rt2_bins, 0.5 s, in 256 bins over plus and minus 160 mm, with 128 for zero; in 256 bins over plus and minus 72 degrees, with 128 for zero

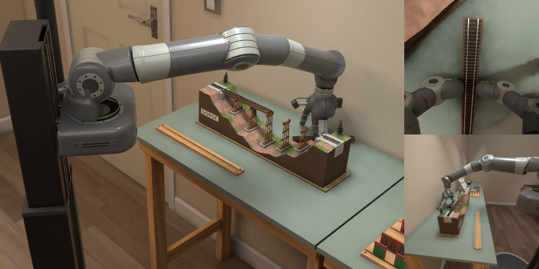R 768 205 21, 0 6 -100, 8 99 6, 14, tips 0 -22 158, 30 99 175, 0 16 160, -30 106 171. Base. Camera 170 -1390 1048, 11 84 -52, 99 -12 1

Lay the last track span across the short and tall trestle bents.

0 127 128 190 128 128 122 255 128 129 128 128 124 129 128 128 128 128 121 132 128 128 128
